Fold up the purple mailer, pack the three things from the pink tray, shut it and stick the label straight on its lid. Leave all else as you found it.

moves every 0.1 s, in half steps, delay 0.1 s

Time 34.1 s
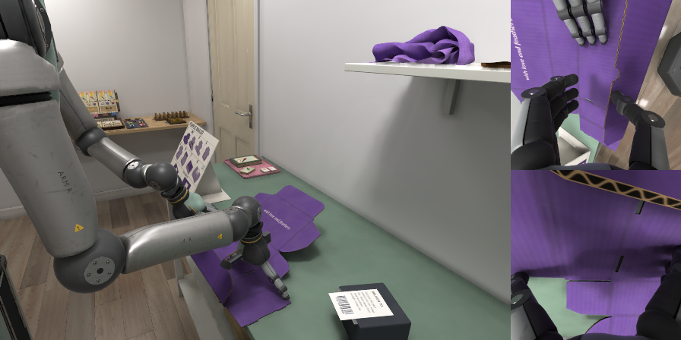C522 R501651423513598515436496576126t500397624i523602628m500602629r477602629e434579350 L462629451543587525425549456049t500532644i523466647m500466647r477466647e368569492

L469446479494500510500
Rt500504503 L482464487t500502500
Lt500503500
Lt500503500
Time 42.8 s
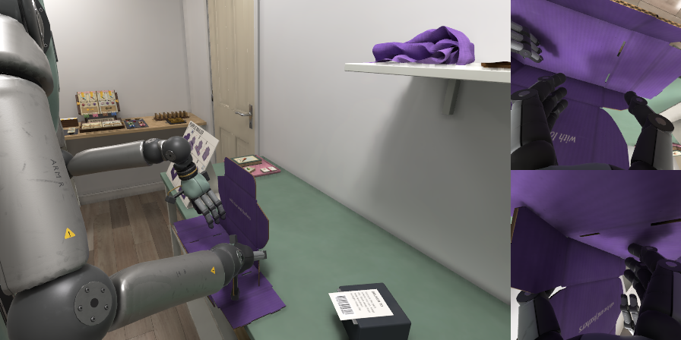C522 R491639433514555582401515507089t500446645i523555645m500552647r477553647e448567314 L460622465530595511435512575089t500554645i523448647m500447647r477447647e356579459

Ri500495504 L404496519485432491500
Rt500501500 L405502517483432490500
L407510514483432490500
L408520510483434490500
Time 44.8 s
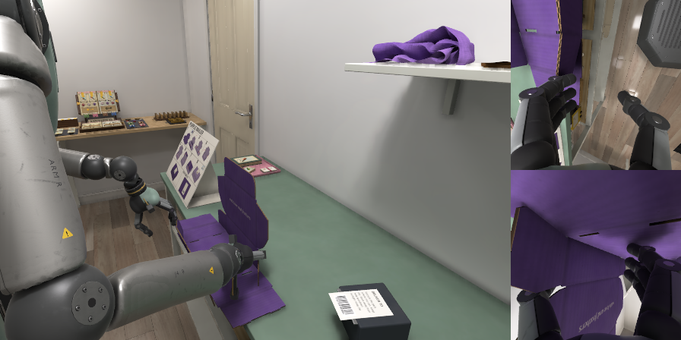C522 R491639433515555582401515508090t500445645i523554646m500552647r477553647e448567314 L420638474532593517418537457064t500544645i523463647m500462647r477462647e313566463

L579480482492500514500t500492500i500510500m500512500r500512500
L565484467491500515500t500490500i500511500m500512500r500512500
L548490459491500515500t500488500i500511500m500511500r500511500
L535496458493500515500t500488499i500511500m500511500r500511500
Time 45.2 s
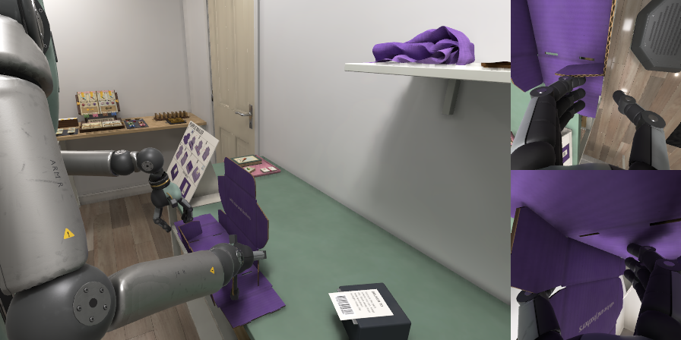C522 R491639433515555582401515508089t500445645i523554646m500552647r477553647e448567314 L436634471523597512415526455042t500536646i523476647m500476647r477476647e333576457

Ri500495503 L523500462495500511500t500487499i500505500m500506500r500506500
L512502468496500507500t500487500i500505500m500506500r500506500
L508504472496500502500t500498500i500501500m500501500r500501500
L506504478496500502500t500492497i500507498m500505498r500505498
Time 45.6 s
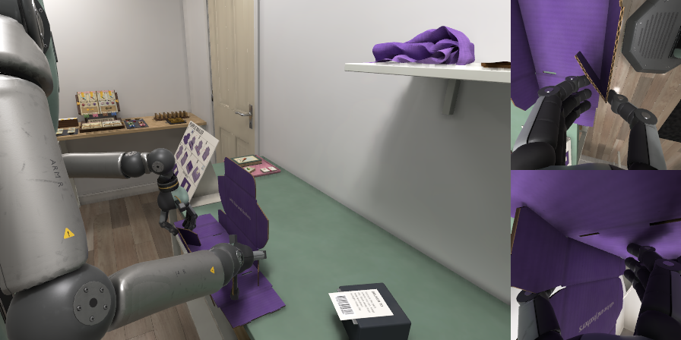C522 R491639433515555582401515508089t500445645i523554646m500552647r477553647e448567314 L441633462514599508413516454020t500523645i523484647m500486647r477486647e342578457

L503504483497502505500t500487493i500511495m500508496r500508496
Ri500495502 L501504487t500493496i500507497m500504498r500504498
L500504488498500503500t500494498i500506498m500504499r500504499
Ri500494502 L498504492
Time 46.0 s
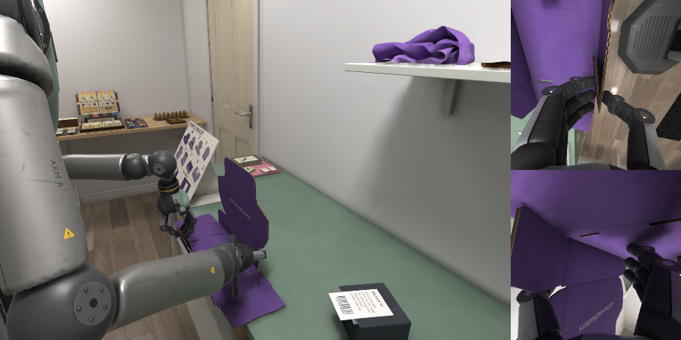C522 R491639433514555582401515508089t500445645i523554646m500552647r477553647e448567314 L442634457512599507412513454006t500515642i523491644m500492644r477492644e344579457

L498504492t500496500m500503500r500503500
L499504495t500493498i500506498m500504499r500503499
Lt500491497i500508498m500505499r500504499
Lt500490496m500506498
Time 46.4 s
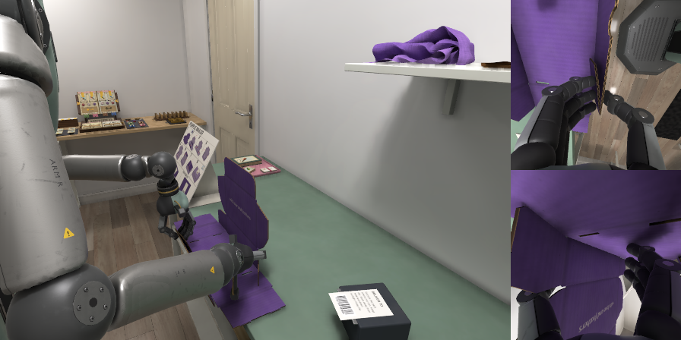C522 R491639433515555582401515508089t500445645i523553646m500552647r477553647e448567314 L441635456511599506412512454004t500515643i523491645m500494645r477495644e344579457

Lt500489495i500509497m500506497r500503499
Lt500486494i500512496m500509496r500505498
Lt500487495i500511496m500508497
Lt500489496i500510497m500507497r500503499
Li500509497
Lt500490496e503500488
Lt500491497i500508497m500506498r500502500
Lt500492497i500507497r500501500e507502485
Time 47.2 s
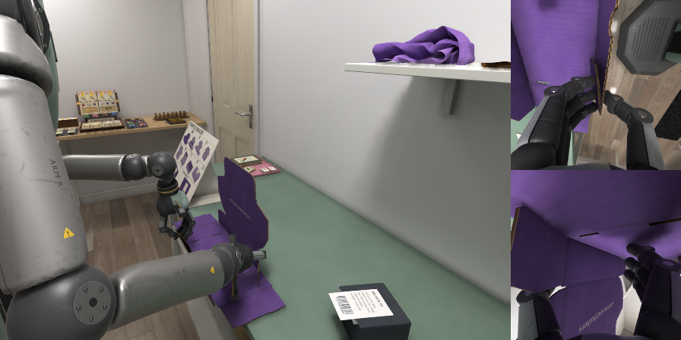C522 R491639433515555582401515508090t500445645i523553646m500552647r477553647e448567314 L441634456511599506412513454003t500515643i523492646m500495645r477498644e344579456

Lm500505498
Lt500493498i500506498e510502487
Lt500494498i500505498m500504498
L503500502t500497499i500502499m500502499r500501500
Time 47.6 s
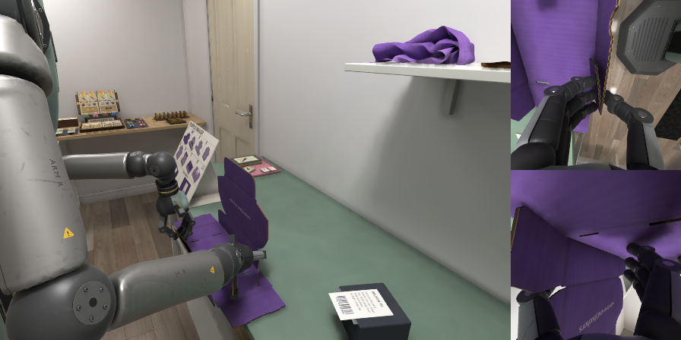C522 R491639433515555582401515508090t500445645i523553646m500552647r477553647e448567314 L441635456511599506412513454003t500516643i523492646m500495645r477497644e346579453

L501494505t500500499i500499500m500499500r500499500e509502485
L500484507e504502481
L495472509501500498500t500500499m500499500r500499500e494498482
Rt500503501 L490460508503500495500t500501500i500499500m500499500r500498500
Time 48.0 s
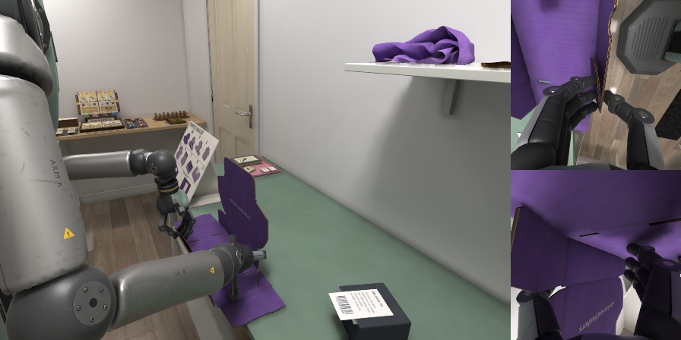C522 R491639433515555582401515508089t500445645i523553646m500552647r477553647e448567314 L441633456511599506412513454006t500517644i523491646m500494645r477497644e347579451

L490452513502500492500t500502500i500498500m500497500r500497500
Ri500494503 L502472548502500489500t500506501i500492500m500492501r500491501
L519500589499500486500t500508501i500489501m500487501r500485502
Rt500503500 L530516612496498484500m500488501r500486502
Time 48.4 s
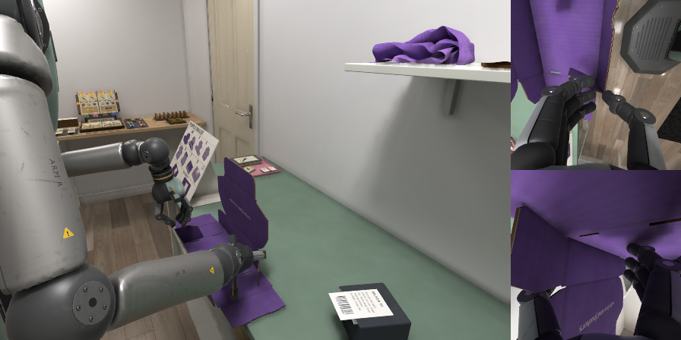C522 R491639433515555582401515508090t500445645i523553646m500552647r477553647e448567314 L440625458516598508413518454009t500518644i523489646m500492645r477495644e344578447

L534520614493498481500t500504501
L537526616489498475500t500501501i500497500r500495501e582504456
L540532608485498470500t500499500m500498500e601500479
Rt500502500 L542534589483496471500e584500520
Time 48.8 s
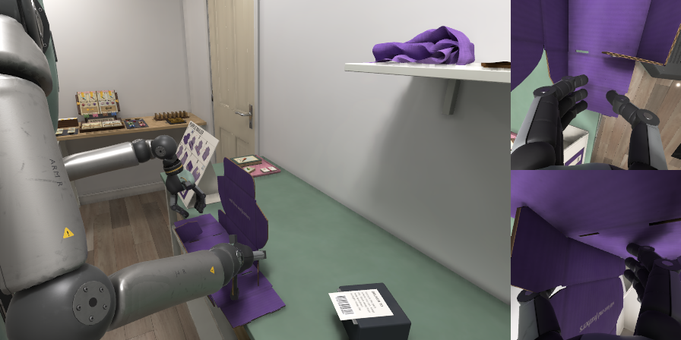C522 R491639433515555582401515508089t500446645i523553647m500552647r477553647e448567314 L448628485532595502417529452028t500525645i523479647m500479646r477480646e356579438

Ri500493502 L546536575484494472500t500499500r500499500
L546536556487496478500
L548534533490498485500
L536530506495498490500
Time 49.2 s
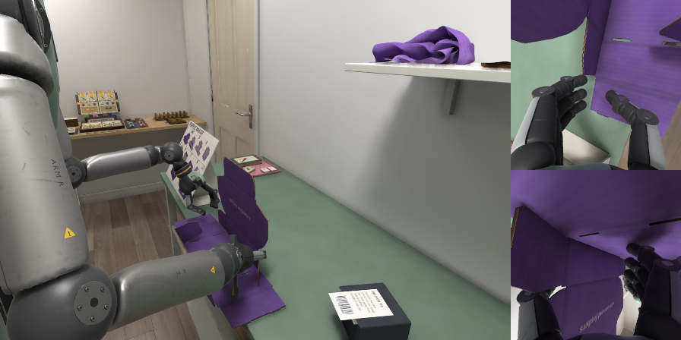C522 R491639433514555582401514508089t500446645i523553647m500552647r477553647e448567314 L458636500550586492426539446028t500524645i523478647m500478646r477478647e371579446

Rt500502500i500494502 L518524483
L494518468
L474510461502500504500
L463504457506500509500
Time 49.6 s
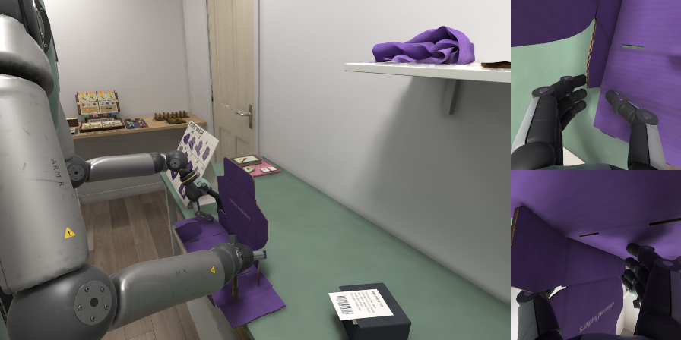C522 R491639433514555582401514508089t500446645i523553647m500552647r477553647e448567314 L464641499554583490428541444028t500524645i523478647m500478646r477478647e370579447

L464498452510502515500
Ri500494502 L477490446515504525500
Rt500501501 L496484441520506533500
L514484438521504531500i500502500
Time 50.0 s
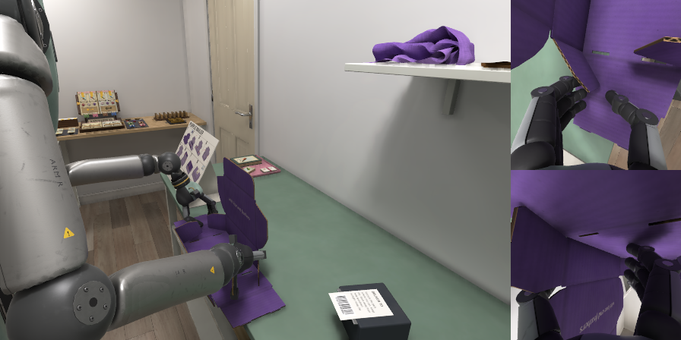C522 R490639433514555582401514508089t500446645i523553647m500552647r477553647e448567314 L456641489547588495424537447028t500524645i523477647m500478646r477478647e358579440

L524488445518502528500
L531492453515502518500
L539496463511502509500
Rt500503500 L542500474506502501500
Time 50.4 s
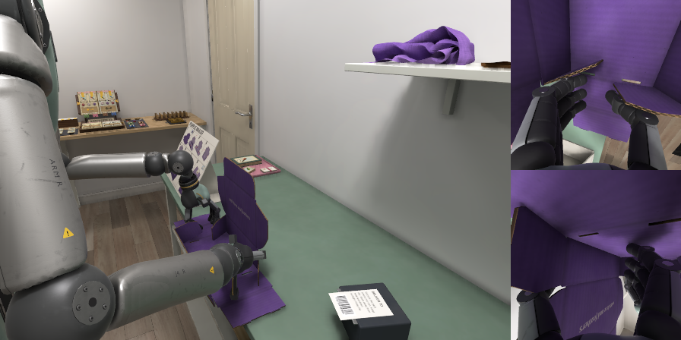C522 R490639433515555582401515508090t500444645i523553646m500552647r477553647e448567314 L458638476526596509416527454028t500524645i523478647m500478646r477478647e355579458

Ri500494502 L543500484503500495500i500500499
Rt500504500 L529500492
L509500501
L480498514498502503500i500497501
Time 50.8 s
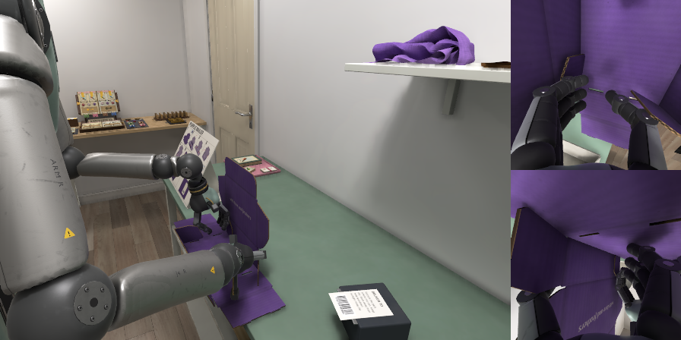C522 R491639433514555582401515508090t500445645i523554646m500552647r477553647e448567314 L467638471526596514415529455028t500524645i523481646m500478646r477478647e361579464

Ri500493502 L455496529496500507500
L446492542497498505500i500497501
L449490553500498500500
L444488555503494490500i500499500
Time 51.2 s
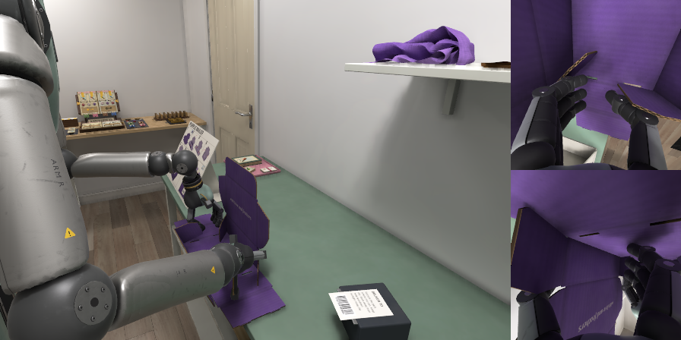C522 R491639433514555582401515508089t500445645i523554646m500552647r477553647e448567314 L459636476523597512415526455028t500524645i523478647m500478646r477478647e356579460

L433486548505488480500
L417488536508484472500
L403492525510482468500
Ri500492503 L404504524507482469500e359440524
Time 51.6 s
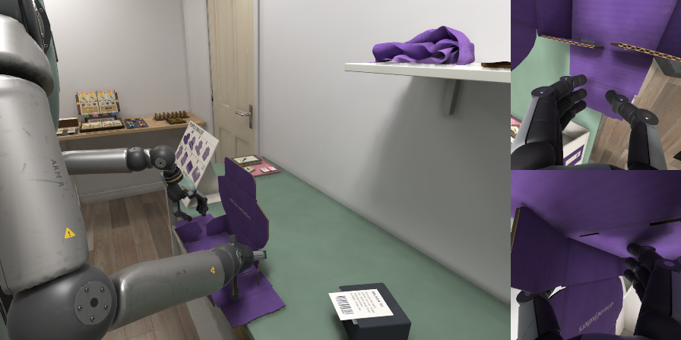C522 R491639433515555582401514508089t500446645i523554646m500552647r477553647e448567314 L447634485532593516421536450028t500524645i523478647m500478646r477478647e336576459

L412520529502482473500e387444504
Rt500502501 L437538527502486480500
L462548521501490487500
Ri500494502 L483536516
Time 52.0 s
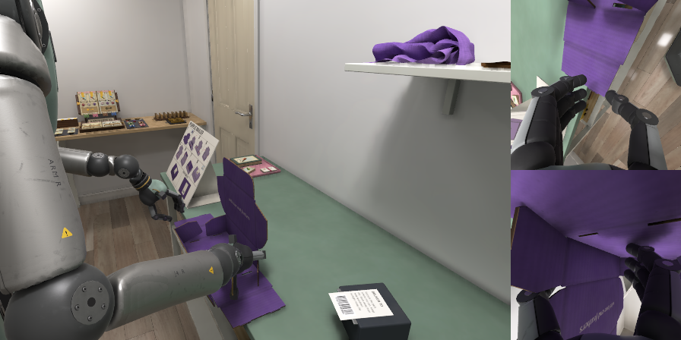C522 R490639433515555582401515508089t500445645i523552647m500552647r477553647e448567314 L426637491549583526439554442028t500524645i523478647m500478646r477478647e312565460

hold
hold
hold
Rt500503500
hold
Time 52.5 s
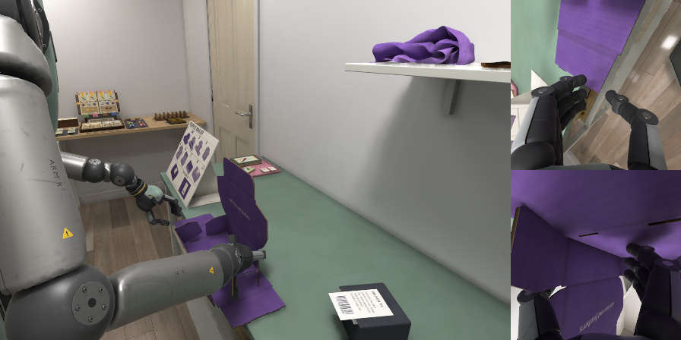C522 R490639433515555582401515508090t500445645i523553647m500552647r477553647e448567314 L423641493551582527442556440028t500524645i523478647m500478646r477478647e310564460

hold
L502504504
Ri500494502
L502502504
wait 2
L506512506t500503500i500497500m500497500r500497500
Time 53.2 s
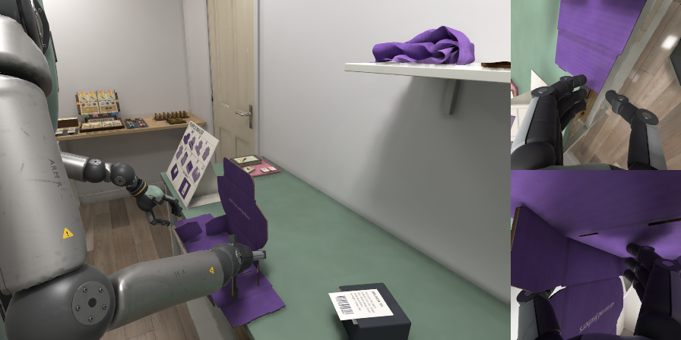C522 R490639433515555582401515508089t500445645i523553646m500552647r477553647e448567314 L424642493551582527442556440028t500524645i523478647m500478646r477478647e311565460

L509522508t500506500i500494500m500493500r500493500
L511524509t500509500i500491500m500490500r500490500
Ri500495502 L511524509t500511500i500489500m500489500r500489500
L516516512t500512500i500489500m500488500r500489500
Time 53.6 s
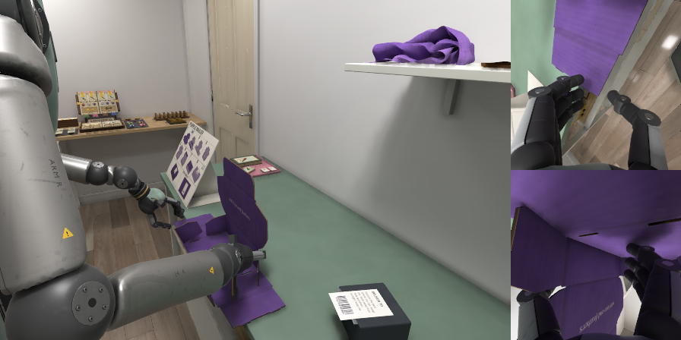C522 R490639433515555582401515508089t500445645i523553646m500552647r477553647e448567314 L425645494551582527442555440039t500529645i523472647m500472646r477472647e313566460

L521508515500498500500t500513500i500488500m500488500r500488500
L526502518t500513500i500488500m500488500r500488500
L529498518t500511500i500490500m500490500r500490500
L530496520
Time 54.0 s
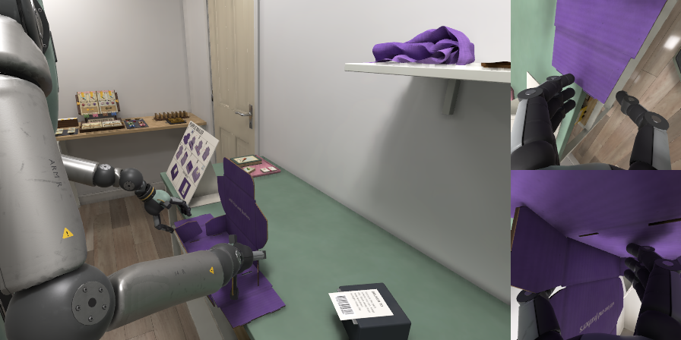C522 R490639433515555582401515508089t500445645i523553646m500552647r477553647e448567314 L428647497551582527442556440063t500541645i523460647m500460646r477460647e317569461

L526494518
L518478513497498501500
L508460510495492497500
L503444507488482493500
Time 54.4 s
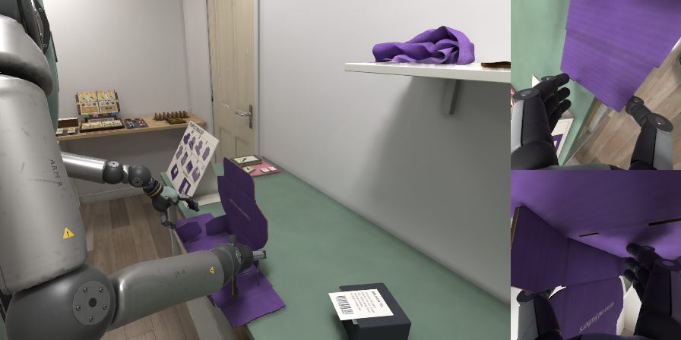C522 R491639433515555582401515508089t500446645i523553646m500552647r477553647e448567314 L434644500550582527443555439080t500550645i523453647m500452646r477453647e321570463

L499434502480470490500
L497430493473456486500
L497430486468448483500
L499442474465444481500t500498500
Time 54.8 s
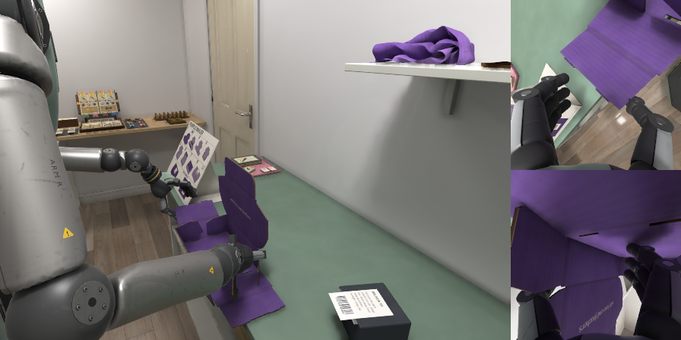C522 R491639433515555582401515508089t500445645i523553646m500552647r477553647e448567314 L434631500551582527462549422081t500551645i523452647m500452646r477452647e320571455

L505452465463440480500
L511464458463438484500t500498500e528502423
L520472451462438486500t500498500e530504450
L535482446460438490500e528514508
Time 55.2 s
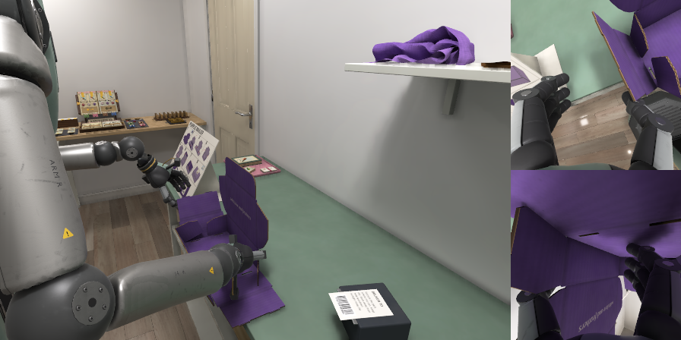C522 R491639433515554583401515508090t500445645i523553646m500552647r477553647e448567314 L434620492550582527506527404080t500550645i523452647m500452646r477452647e325572436

L539496444460438492500e536520538
L516510451462442486500e524502468
L489522456466442475500e502474389
L478524459471442471500t500501500e479460392
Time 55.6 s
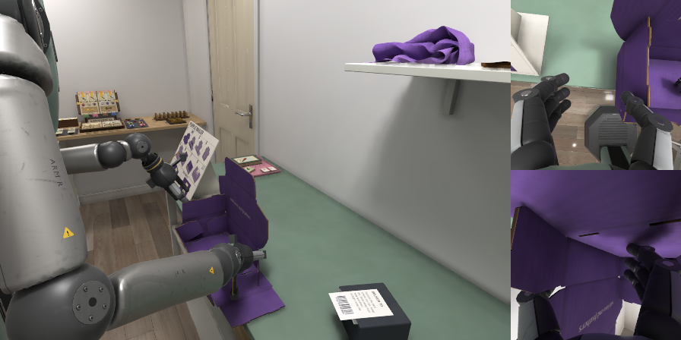C522 R491639434515555582401515508089t500445645i523553646m500552647r477553647e448567314 L440618481547585524550496414079t500548645i523452647m500452646r477452647e331573433

L479522461472442469500e467460431
L482524464472442469500e458464461
L485526463470444468500e467468466
L493524461468446471500t500502500e477476472
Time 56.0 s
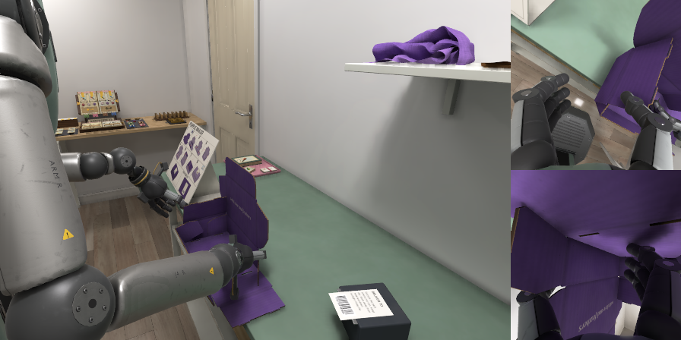C522 R491639433515554583401515508089t500445645i523553646m500552647r477553647e448567314 L436622473553580527576469442078t500548645i523452647m500452646r477452647e325565416

Ri500494503 L503522460464446474500e488486486
L512520461463450475500t500503500e497494493
L518518466466456479500e501504505
L526514481476470490500t500504500e513518522
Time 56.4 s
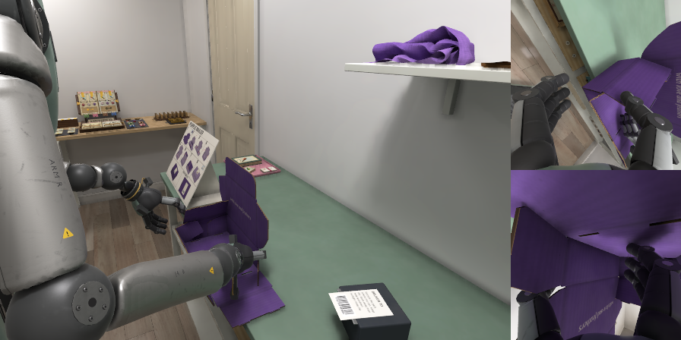C522 R491639433515554583401515508089t500445645i523553647m500552647r477553647e448567314 L436627463558575531580440494078t500548645i523452647m500452646r477452647e322561412

Ri500495502 L533510499487486499500e525528529
L537508508491494504500e537530525
L537508513493498508500e541530525
L538508514492498509500e548530522
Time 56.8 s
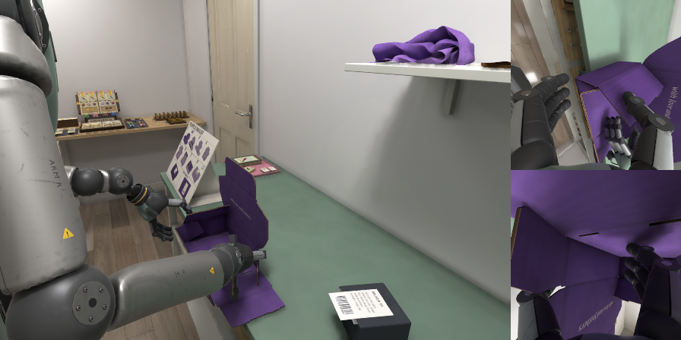C522 R491639433515555583401515508090t500445645i523553647m500552647r477553647e448567314 L441629461557576530577437515081t500551645i523452647m500452646r477452647e326566416

L538510511490498513500e552532529
L535514505489500522500e568536539
Ri500495501 L533516499486504531500t500499500e586540555
L529520499482512541500m500502501e605540578
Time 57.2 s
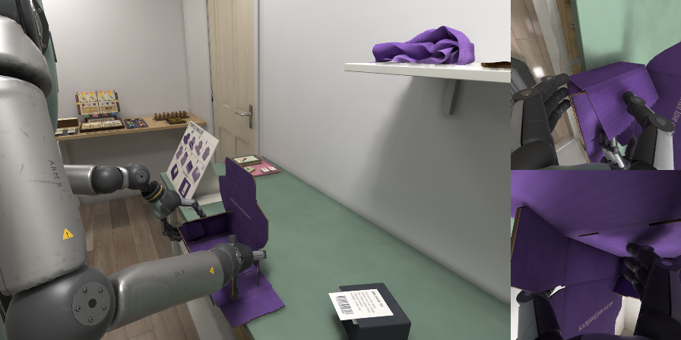C522 R491639433515554583401515508090t500445645i523553647m500552647r477553647e448567314 L448631462549583526582446520084t500552645i523452647m500450646r477452647e337572422

Rt500503501 L522522502484522546500m500503501e614536609
L515520514490536543500t500498501
Ri500495502 L507520527496548533500m500504500
Ri500495502 L503518534502558524500t500496501i500502500m500501500r500501500
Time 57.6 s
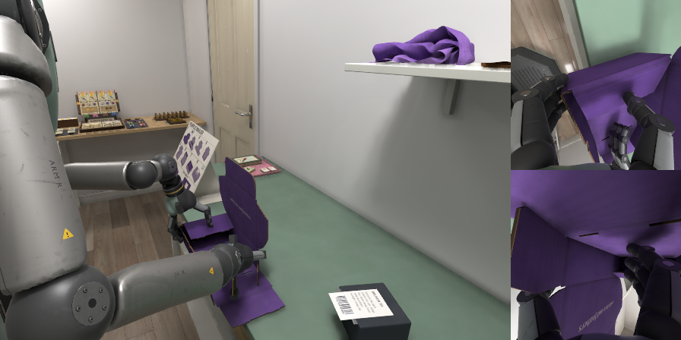C522 R491639433515554583401515508090t500445645i523553646m500552647r477553647e448567314 L451634462525596513596474510084t500551645i523451647m500450647r477452647e357579442

L498514534506562518500t500493500i500503500m500503500r500503500
L500510535509568512500t500492500i500504500
Rt500503500 L497510531511572509500t500493500
L493508526513572506500t500495500
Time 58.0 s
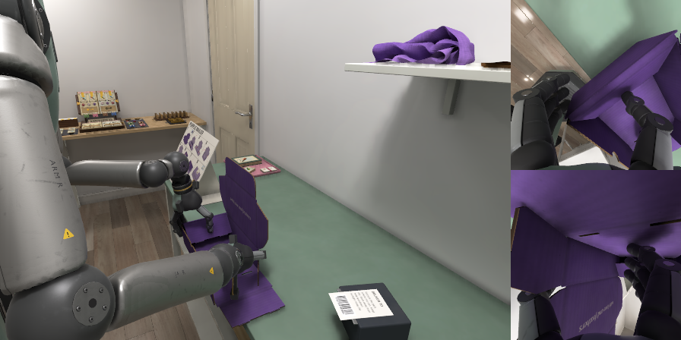C522 R491639433515554583401515509089t500445645i523553646m500552647r477553647e448567314 L451637467517598509595486472081t500549645i523453647m500451647r477453647e359580450

L490504520514572504500t500502500i500497500r500498500
L491502515517572503500t500503500r500497500
L490502513515566502500
L492502509509542501500
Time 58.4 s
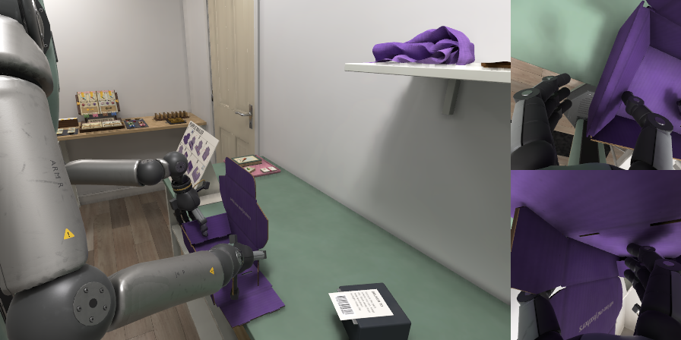C522 R491639434515554583401515508089t500446645i523553646m500552647r477553647e448567314 L450638471518598510562497422081t500550645i523453647m500452647r477453647e353580451

Rt500502500i500494502
Lt500497500
hold
Li500502500m500501500r500501500
L503502507501502498500i500505500m500505500r500504500
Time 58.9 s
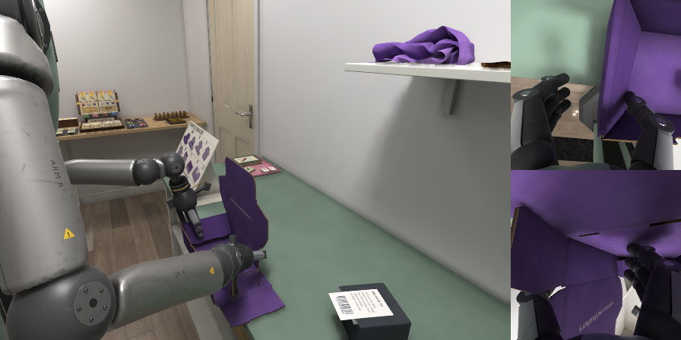C522 R491639434515554583401515508089t500446645i523553646m500552647r477553647e448567314 L450638472520597510547500412083t500552645i523452647m500452647r477452647e351580450

L508502507i500508500m500508500r500508500
L506502506501502498500i500510500m500510500r500510500
L504504505t500498500i500511500m500511500r500511500
Ri500494503 L502506504i500512500m500511500r500512500
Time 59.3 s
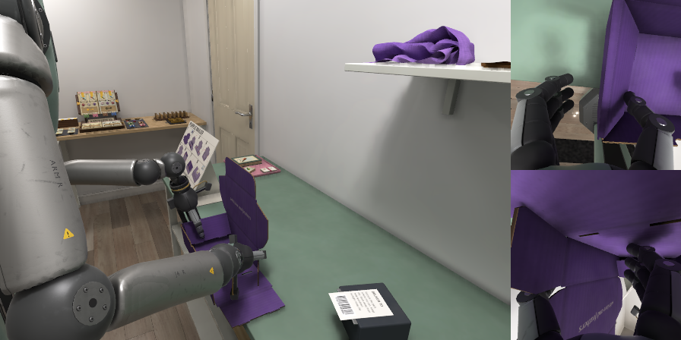C522 R491639434515554583401515508089t500445645i523553646m500552647r477553647e448567314 L450638472521597511546500411077t500552645i523458647m500458647r477457647e351580449

L502508501501500503500i500512500m500512500r500512500
L502508501i500512500m500512500r500512500
L502506501i500512500m500512500r500512500
L502506501i500512500m500512500r500512500
